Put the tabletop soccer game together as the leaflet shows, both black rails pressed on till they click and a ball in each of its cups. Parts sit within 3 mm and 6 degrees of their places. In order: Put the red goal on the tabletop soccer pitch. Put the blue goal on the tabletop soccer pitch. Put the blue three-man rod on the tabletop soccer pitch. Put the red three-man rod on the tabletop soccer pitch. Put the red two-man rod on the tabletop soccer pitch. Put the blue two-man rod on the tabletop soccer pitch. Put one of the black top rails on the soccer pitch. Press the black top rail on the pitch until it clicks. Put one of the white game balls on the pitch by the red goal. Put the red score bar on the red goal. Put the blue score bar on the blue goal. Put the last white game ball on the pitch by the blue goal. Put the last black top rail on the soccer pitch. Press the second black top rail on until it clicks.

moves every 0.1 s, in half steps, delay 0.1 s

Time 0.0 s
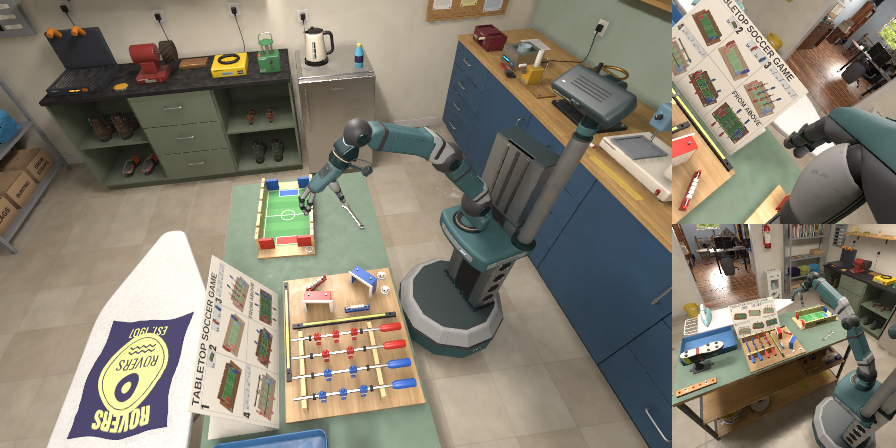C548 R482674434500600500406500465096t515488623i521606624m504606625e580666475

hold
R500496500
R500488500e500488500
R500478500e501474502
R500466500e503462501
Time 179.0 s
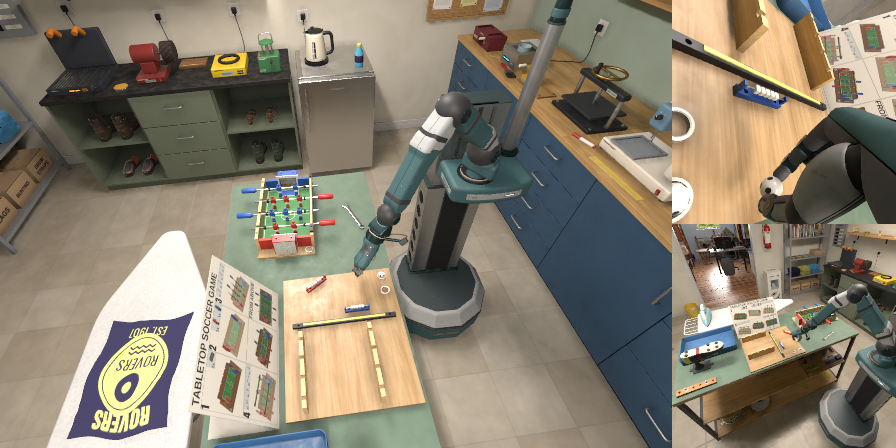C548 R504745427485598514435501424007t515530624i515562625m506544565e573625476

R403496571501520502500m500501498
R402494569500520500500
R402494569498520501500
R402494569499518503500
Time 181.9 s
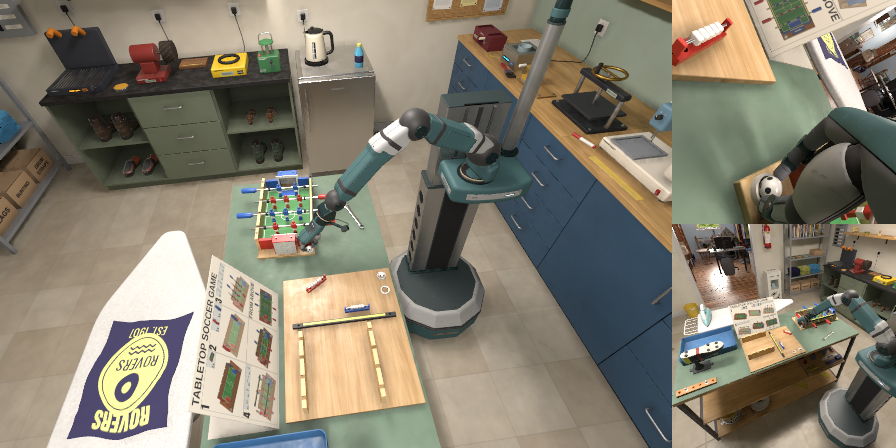C548 R462752457488598517416500446011t515528624i516564625m507545563e554642487

Ri500503500m500500502
Ri500502500m500499506
hold
R500480500t500499500m500500506
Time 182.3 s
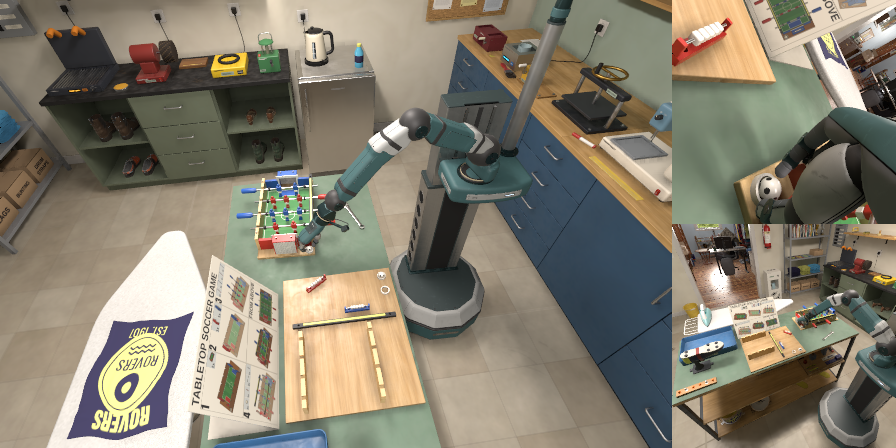C548 R462752457488598517416500446015t515526624i516568625m507544567e554642487

R500444500i499501500m500500502
R500414500m500500502
R500402500m500500502
R500424500
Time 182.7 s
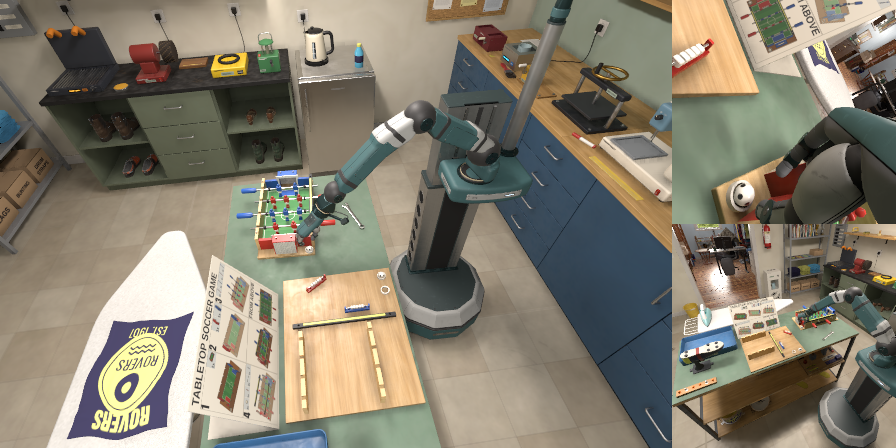C548 R462735457488598517416499446016t515525624i515569625m507544571e559634488

R500462500m500500502
Rm500500502
Rm500500502
hold
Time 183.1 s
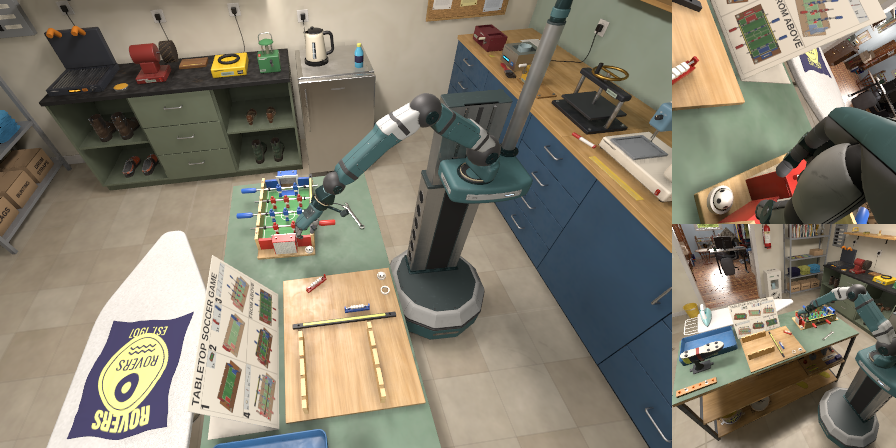C548 R462732457488598517416500446016t515525624i515569625m507543573e560632489

R503504486500498500500t500487500i500513500
R507512464499496498500t500475500i500524500
R512520439499494498500t500468500i500531499
R517524423496492498500
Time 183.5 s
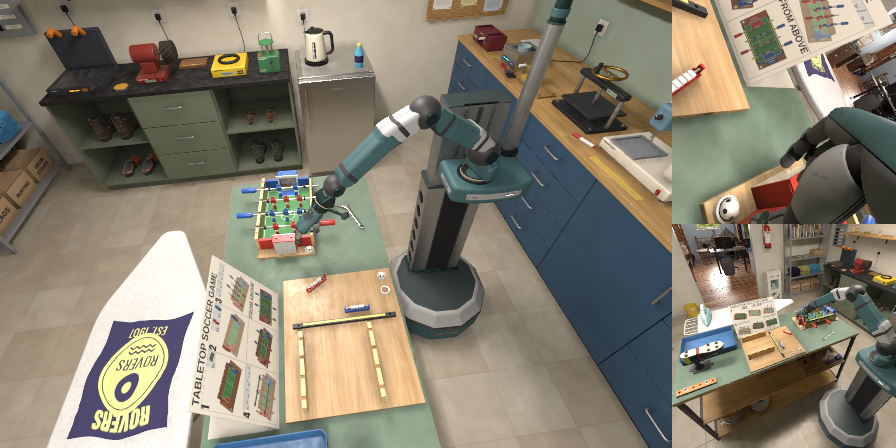C548 R463734450489598516417500444051t515502625i515593626m507544574e560634486

R519526414496490498500i501510499
R521528410496490498500
R520530409496490498500
R520530409496490498500
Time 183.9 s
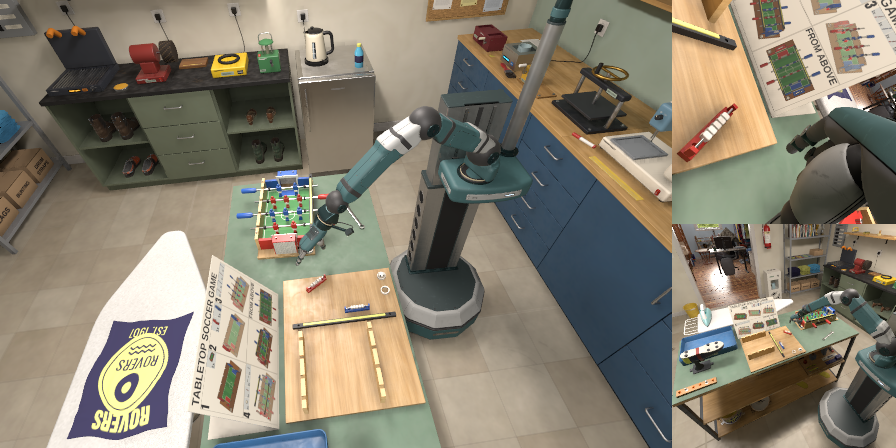C548 R467740433489599513421500438067t515491624i515603625m507544574e559639478

R519526414496492498500
R517522425496492498500
R513516448
R506508474
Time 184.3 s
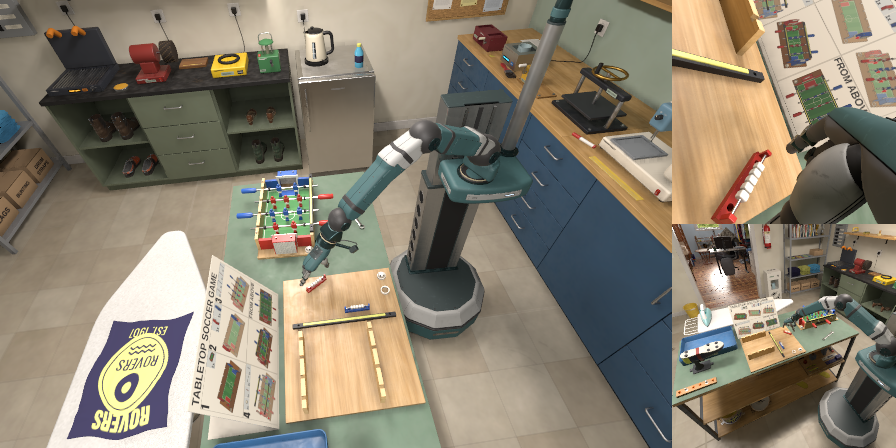C548 R470745418490599511425500434067t515491624i515603625m507544574e559645471

hold
hold
hold
R502514499500498500500
R503526501
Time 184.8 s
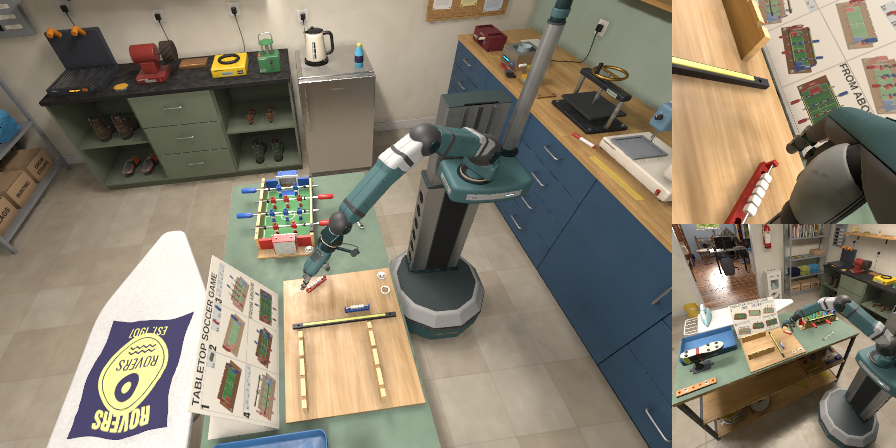C548 R470745417490599511425500434067t515491624i515603625m507544574e558646471

R501530502
R500524500
R500512500500500500500
hold
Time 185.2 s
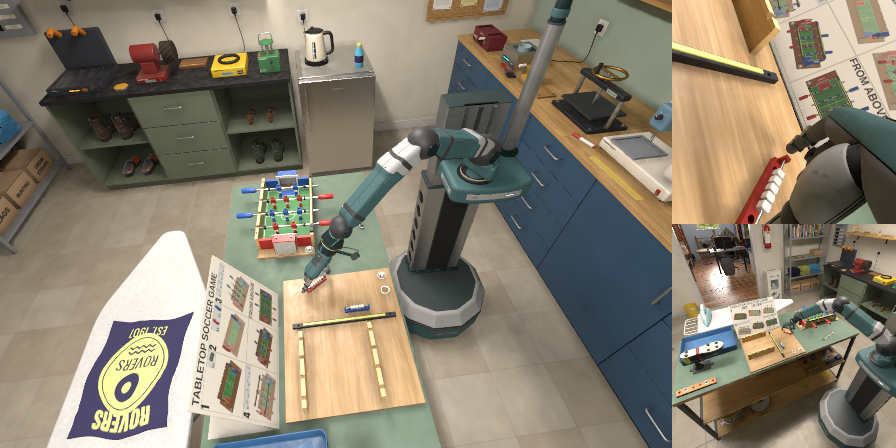C548 R470751417490599511425500434067t515491624i515603625m507544574e557649470

hold
Rt500507501i499493501
hold
Ri500494500
Rt500503500i500496500
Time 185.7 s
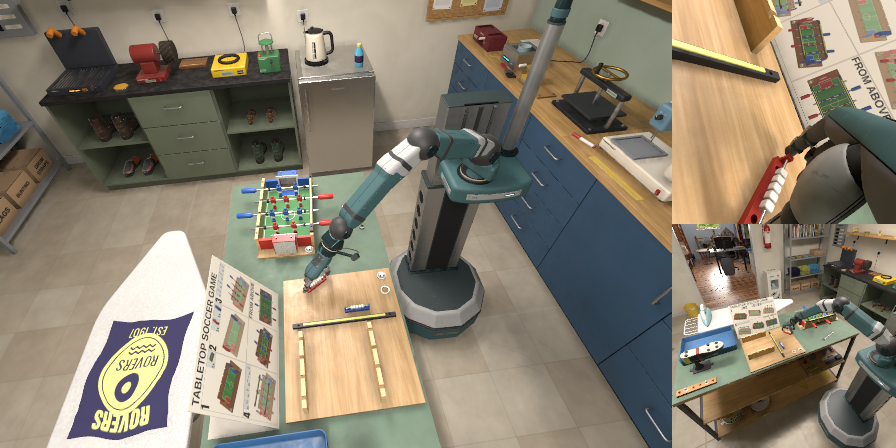C548 R470751417490599511425500434058t515497625i515596626m507544574e557648470

Rt500503500i500496500
Rt500501500i500498500
Rt500505501i500494501m500500498
Rt500510501i500490501m500500497
R500498500m500500497
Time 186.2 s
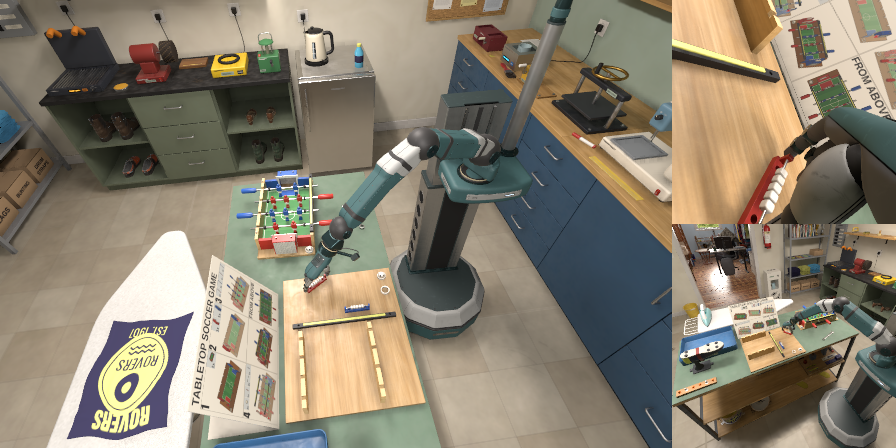C548 R470751417490599511425500434055t515498625i515593626m507544572e557648470

R500488500t500511501i501490501m500500497
R498474504m500500497
R489460520500504500500m500500497
R479452541500508500500m500500497
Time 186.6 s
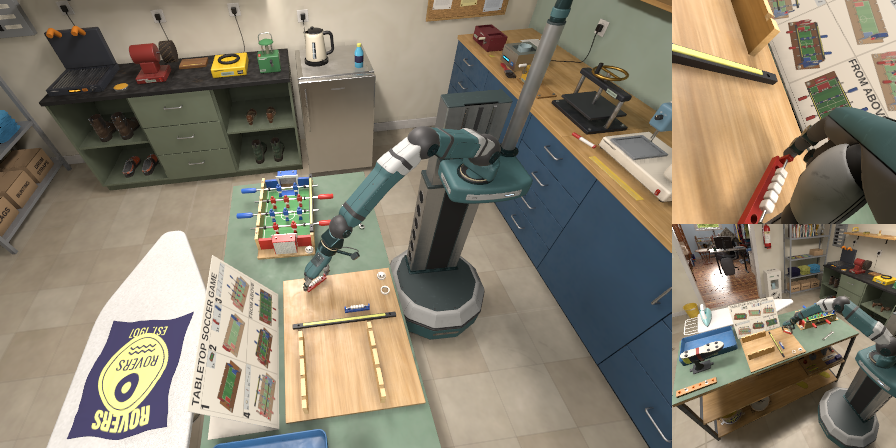C548 R470747418490599511425500434054t515499625i515593626m507544569e558646471

R470448559500510500500
R464448571500512500500m500500497
R463450576502514499500
R461450578500514500500
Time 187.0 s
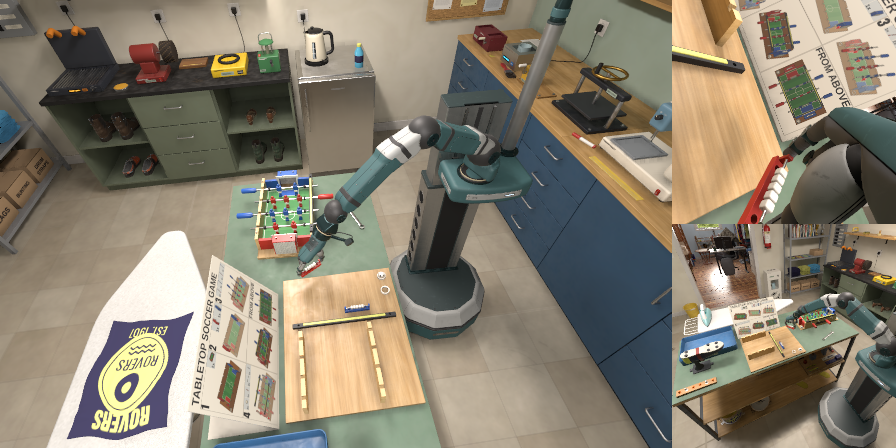C548 R464737430491599512420500440054t515499625i515593626m507544565e558640478

R465454570500512500500t501510501m500501498
R472464558500510500500
R483478536
hold
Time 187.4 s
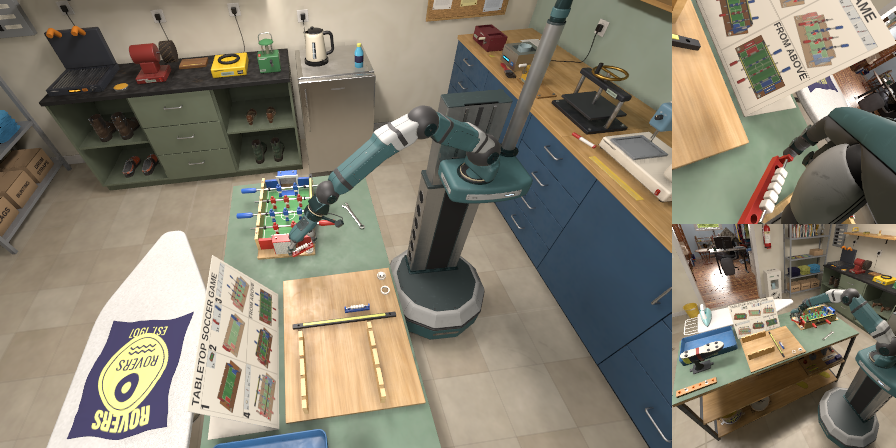C548 R457729443492599512415500447055t515499625i515593626m507545563e558637484

hold
hold
hold
hold
R501502502
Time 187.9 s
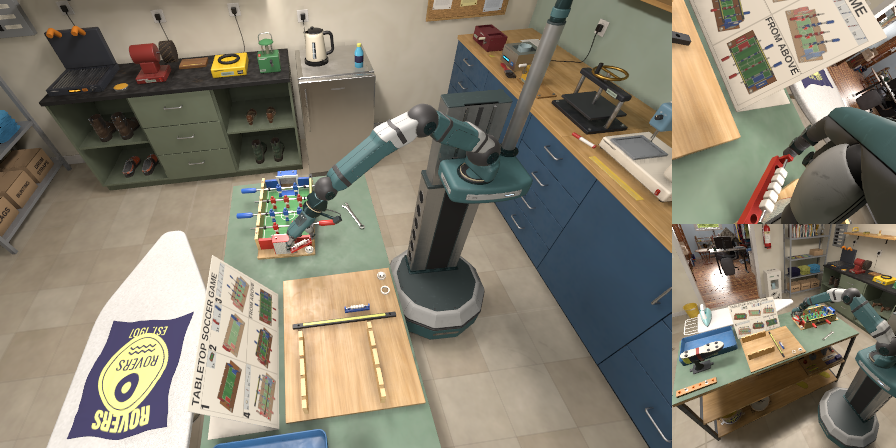C548 R457728443492599513415500447055t515499625i515593626m507545563e558637484

hold
hold
hold
B503500500
B511500500
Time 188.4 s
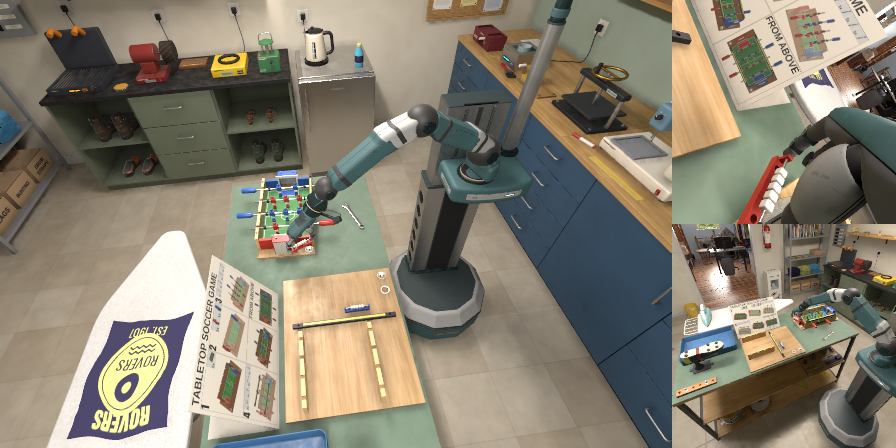C548 R457729444492599513415500447055t515499625i515593626m507545563e558637483

B523500500
B535500500
B546500500
B555500500
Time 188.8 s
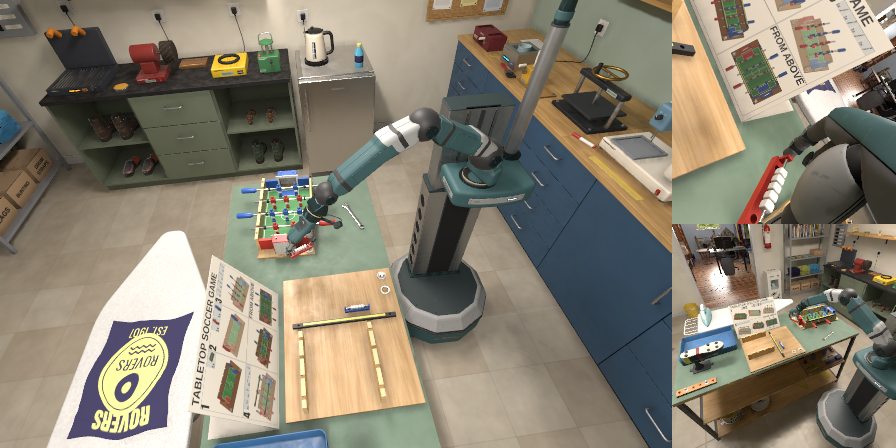C548 R458729433492599513415500447055t515499625i515593626m507545563e559637471

B562500500
B568500500
B570500500
B569500500
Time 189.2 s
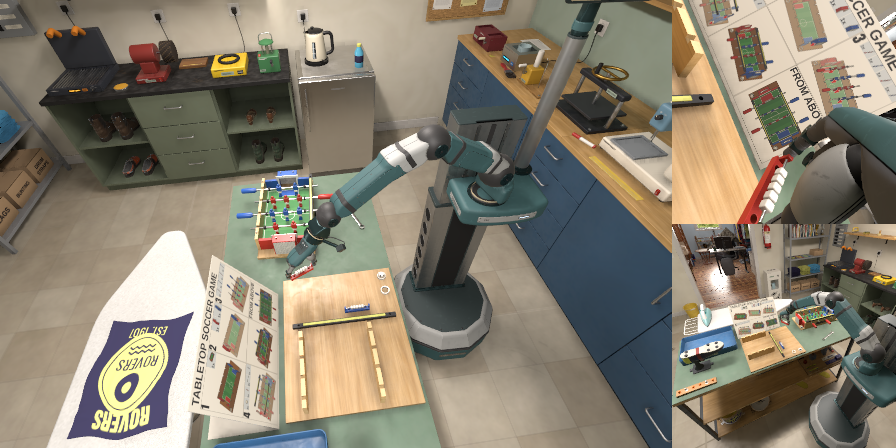C548 R460729407492599513415500447055t515499625i515593626m507545563e561637444

B566500500
B562500500
B555500500
B545500500
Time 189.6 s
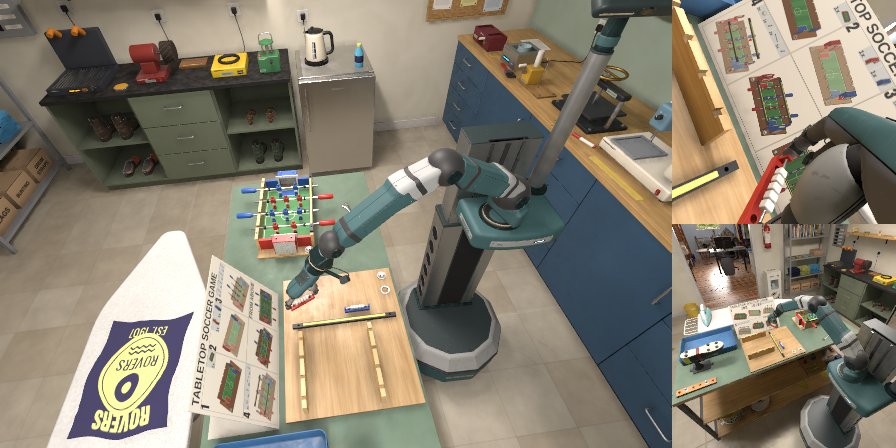C548 R462729381492599513415500447055t515499625i515593626m507545563e563637419

B533500500
B522500500
hold
hold
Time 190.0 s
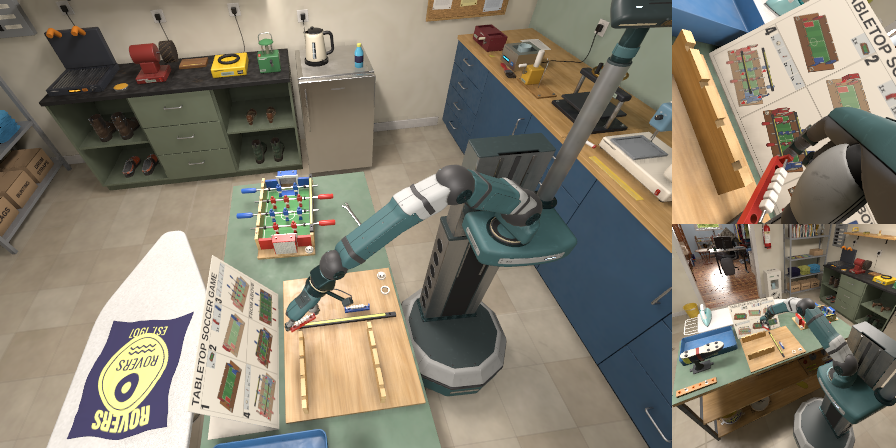C548 R463729368492599513415500447055t515499625i515593626m507545563e564637409

hold
hold
hold
hold
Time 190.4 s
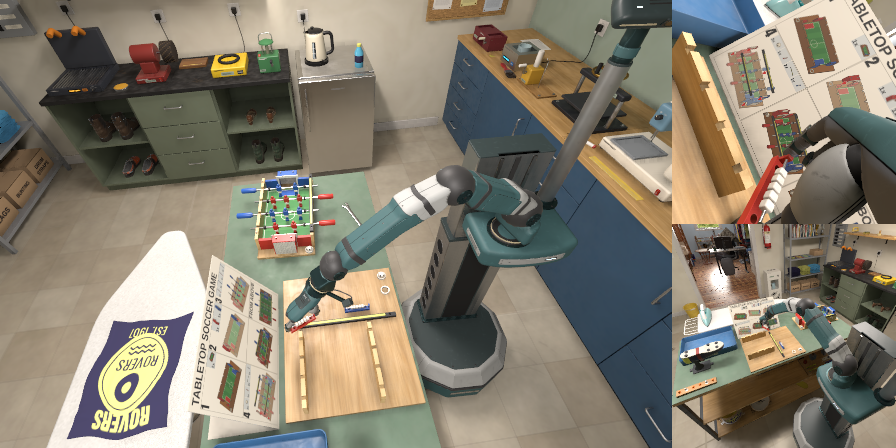C548 R463729369492599513415500447055t515499625i515593626m507545563e564637409

hold
hold
hold
R493498532500506500500
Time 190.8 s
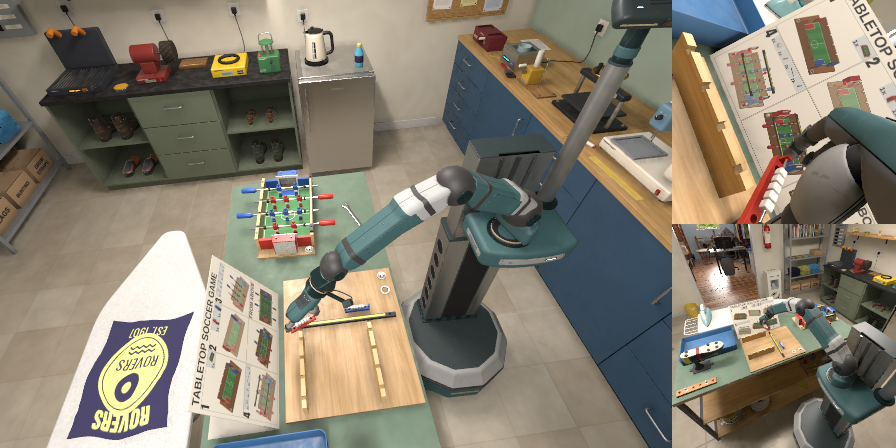C548 R463729369492599513415500447055t515499625i515593626m507545563e564637409

R482496566500510500500
R474494593500516500500
R472492604500518500500
R469492611500518500500
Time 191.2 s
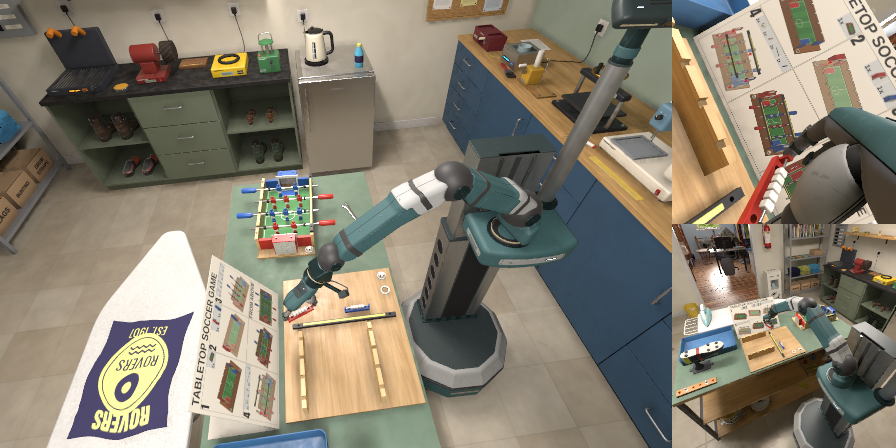C548 R460728382493599513411500454055t515499625i515593626m507545563e563636415

R469492614500518500500
R470494615500518500500
R470492615500518500500
R467492615500518500500
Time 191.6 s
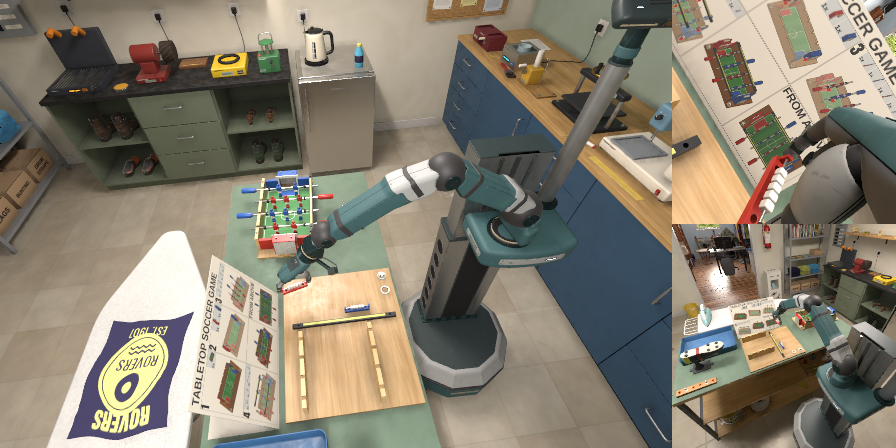C548 R454727405495599514406500466055t515499625i515593626m507545563e561636424

R467492615500518500500
R470494615500518500500
R470492615501518502500
R470494615501518502500
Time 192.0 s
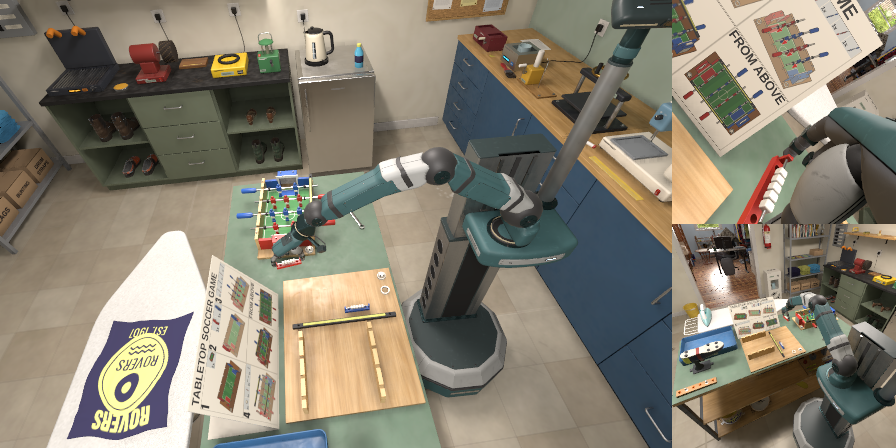C548 R447725427497599514402500478055t515499625i515593626m507545563e558640433

R469494614501516502500
R471498610500516500500
R473502603500514500500
R481516576500510500500
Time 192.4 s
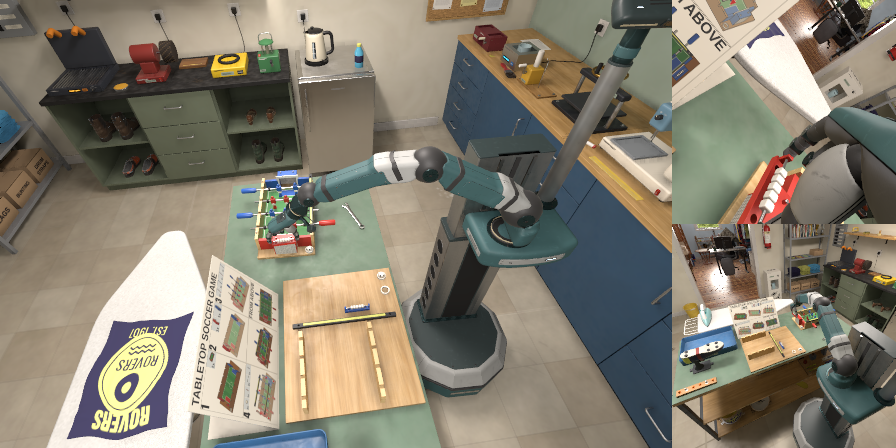C548 R441724450499599514401500490055t515499625i515593626m507545563e554647442

R490526543501506502500
R497522517
hold
hold
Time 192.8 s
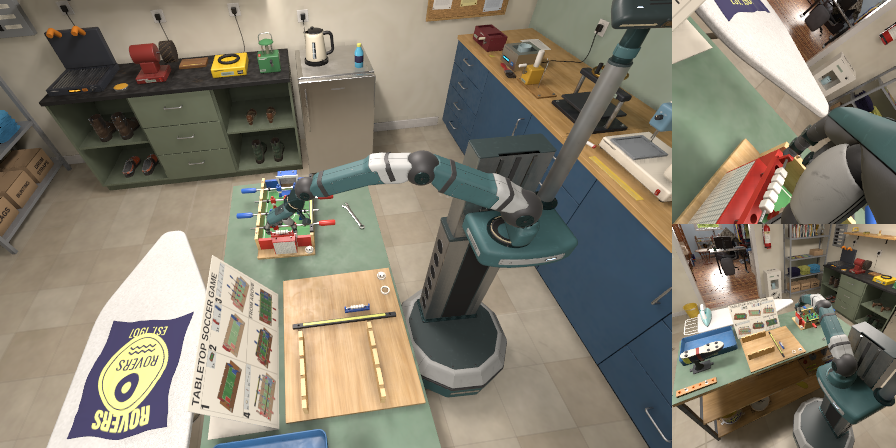C548 R439728458499599515400500494055t515499625i515593626m507545563e553651444

Rt502510501i500490501
R500500500
hold
hold
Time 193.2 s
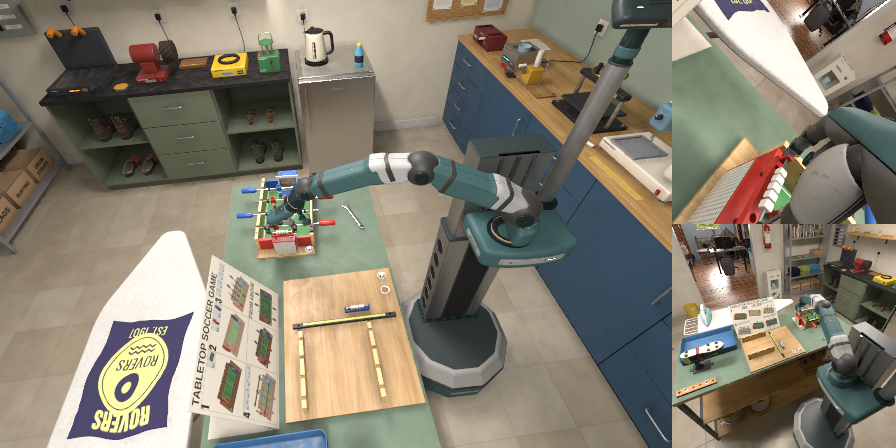C548 R439728458499599515400499494055t517499625i515593626m507545563e553651444

hold
Rt499510501
hold
hold
R502504499
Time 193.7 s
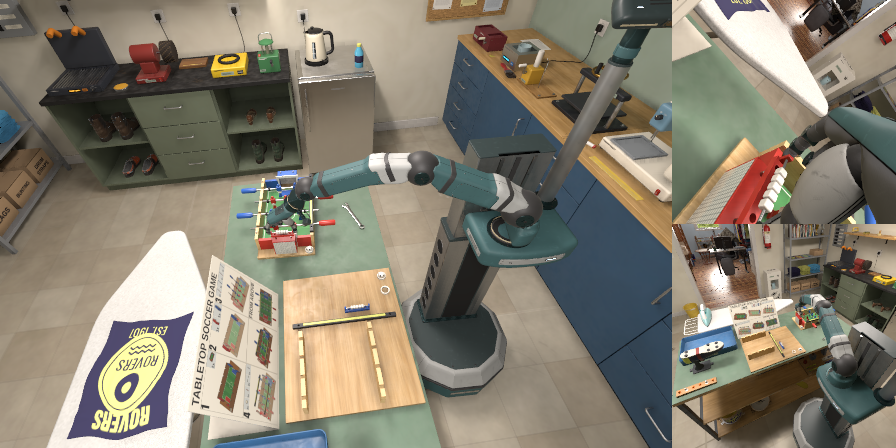C548 R439728458499599515400499494055t516499625i515593626m507545563e553651444

R502508499502498499500
R502512499
R500512500
R500510500
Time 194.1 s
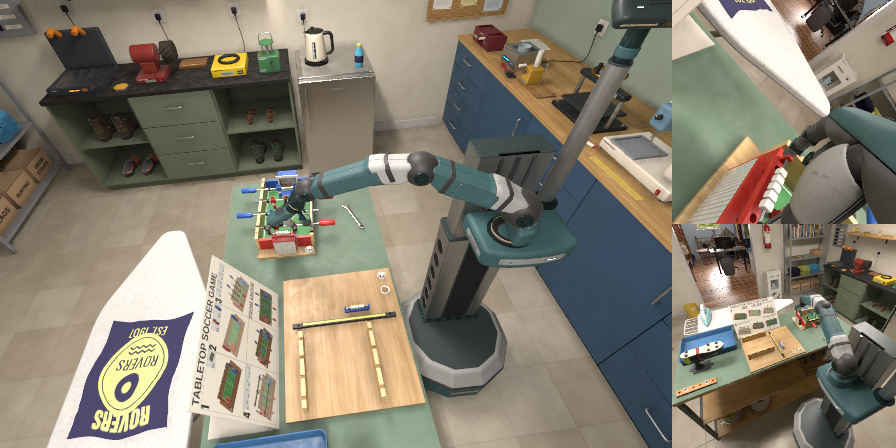C548 R439730458499599516400500493055t516499625i515593626m507545563e552652444

R501510502
R501510502
R500508500
hold
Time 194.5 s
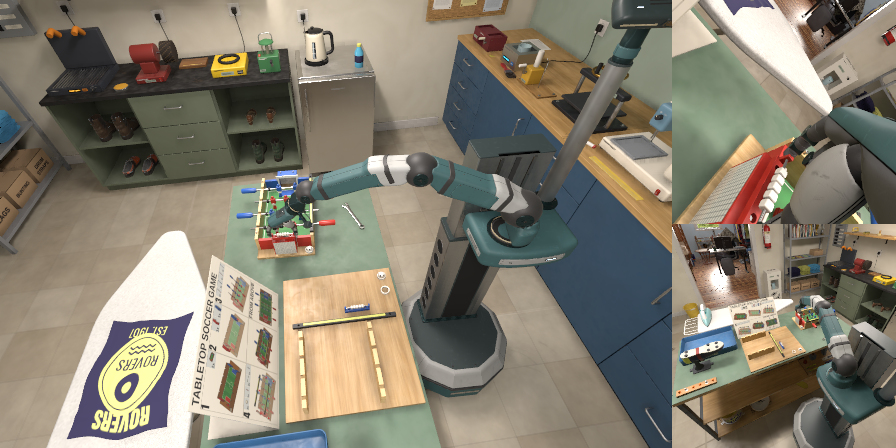C548 R439732458499599516400500493055t516499625i515593626m507545563e552653444

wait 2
Rt499505501i500495501
Rt500501500i500500501
Rt500498500i500502500
Rt500496500i500504500
R500502500t500493499i500507499m500499503
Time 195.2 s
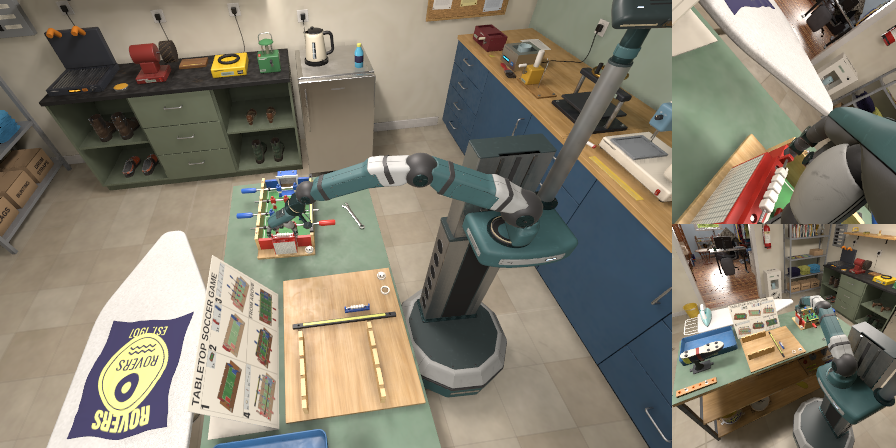C548 R439732458499599516400500493059t516496625i515597626m507545563e552653444

Ri500506499m500499506
Rm500500506
Rm500500506
Rm500500506
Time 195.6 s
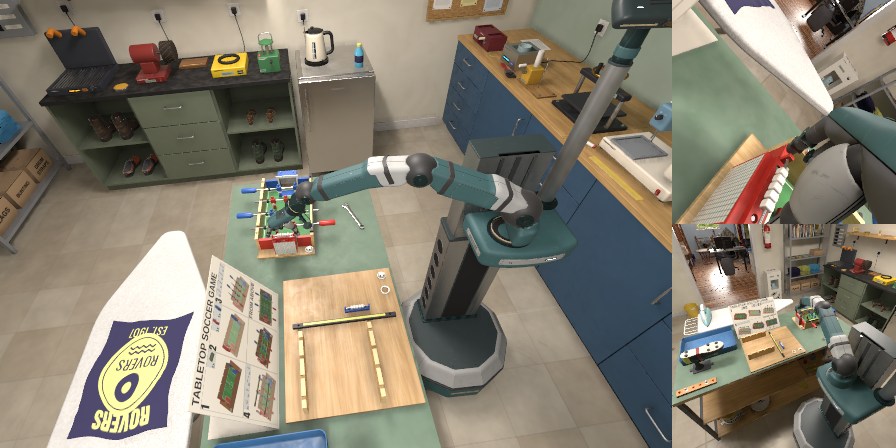C548 R439733458499599516400500493067t516491624i515602625m507544571e552653444

hold
hold
hold
R500484500
R503468498
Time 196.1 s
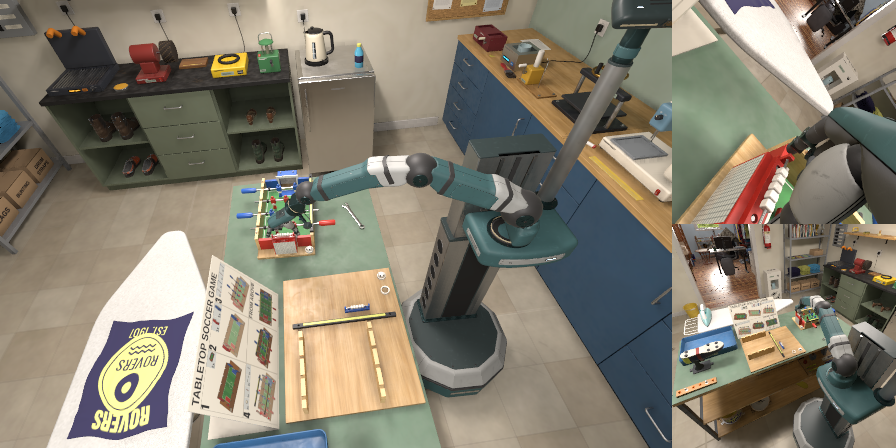C548 R439733458499599516400500493067t516491624i515602625m507544574e552653444

R514458485498500501500
R530460470496502501500
R553482449493502500500
R569508434492502498500
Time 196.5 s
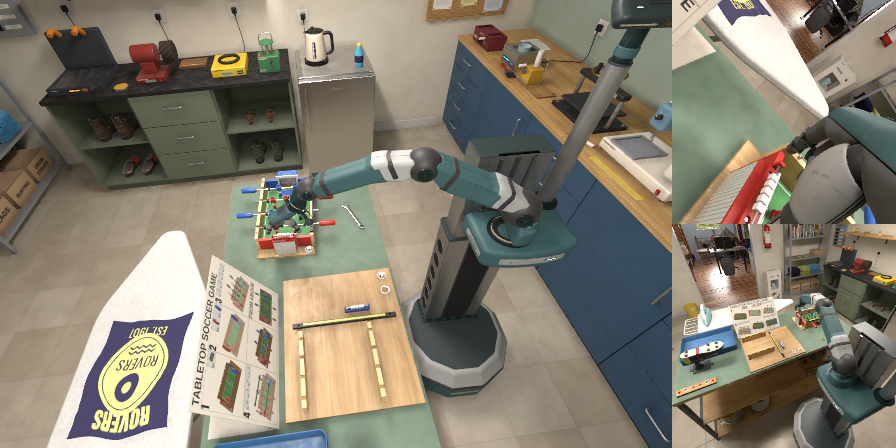C548 R445725452498599513400499494067t516491624i515602625m507544574e557642442

R578524423490502500500
R578526423490502500500
R581526420490500500500
R580526421490500500500
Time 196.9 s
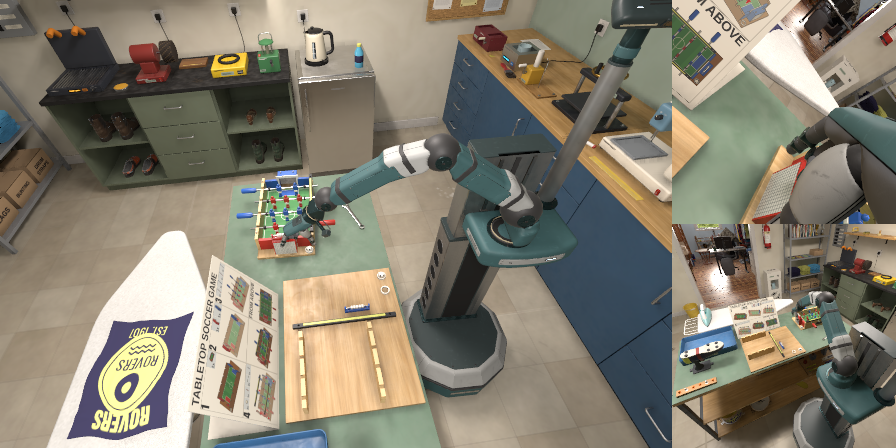C548 R461730436498600506400498495067t516491624i515602625m507544574e565630436

R578526420489500498500
R578526420491500497500
R577526421491498497500
R578526420489498498500
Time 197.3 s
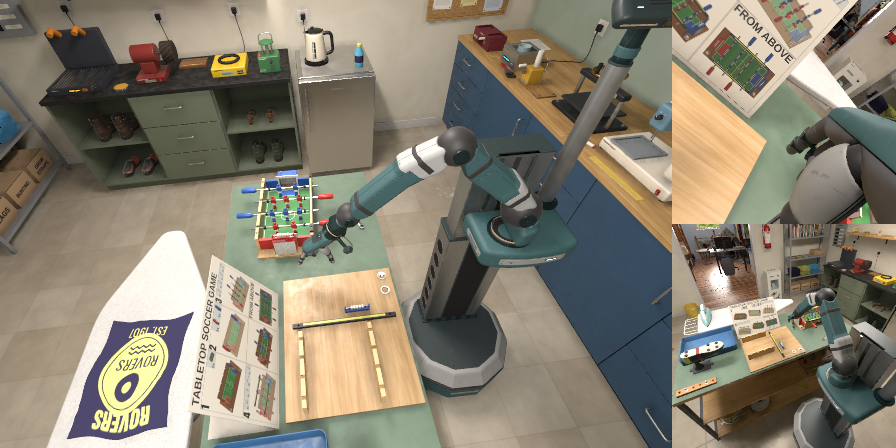C548 R475735422498600500400498494067t516491624i515602625m507544574e571623430

R578528420489496498500
R580528419491496497500
R578526420491494497500
R577526421491494497500
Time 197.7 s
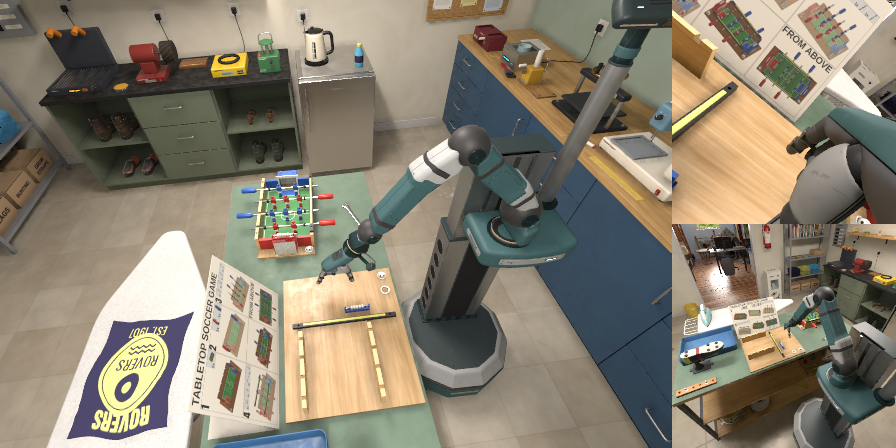C548 R491740406500600493400499492067t516491624i515602625m507544574e576620424

R570524428491494497500
R558520439492496498500
R535512462
R515504483
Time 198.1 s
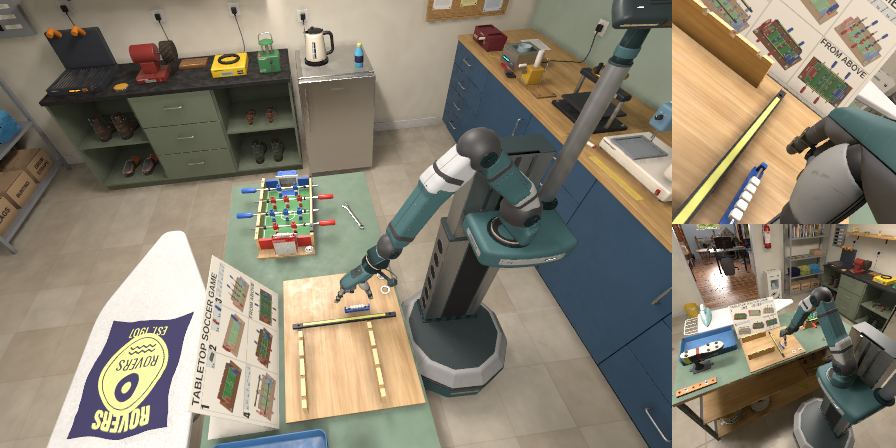C548 R504745393501599488401499489067t516491624i515602625m507544574e578619419

hold
hold
hold
hold
R500514500501500497500
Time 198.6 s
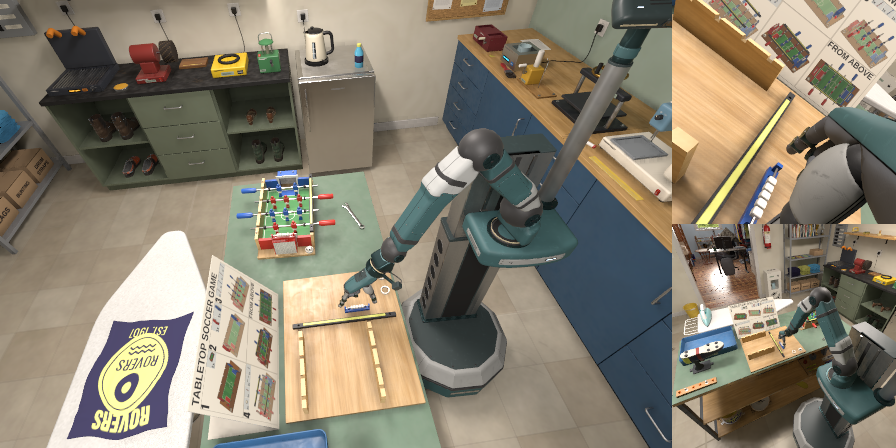C548 R505745392501599487401500489067t516491624i515602625m507544574e578619419

R498528501
R497532499
R497524499
R500512500
